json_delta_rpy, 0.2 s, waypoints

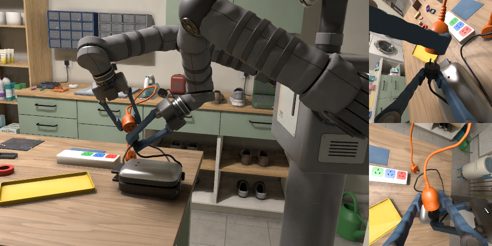R 558 -156 1053, -34 -35 -87, -91 -9 39, 44. L 527 -82 1010, 77 13 -63, -48 -53 -70, 25. Camera 376 899 1341, 0 -97 -26, -100 -1 4

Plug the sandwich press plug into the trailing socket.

{"right": {"position": {"x": 0.1, "y": -0.1, "z": 0.3}, "rotation": {"roll": -0.1, "pitch": 0.0, "yaw": 0.0}, "grip": 0.27}, "left": {"position": {"x": 2.4, "y": -5.3, "z": 3.7}, "rotation": {"roll": 0.2, "pitch": 0.4, "yaw": -0.5}, "grip": 0.00}}
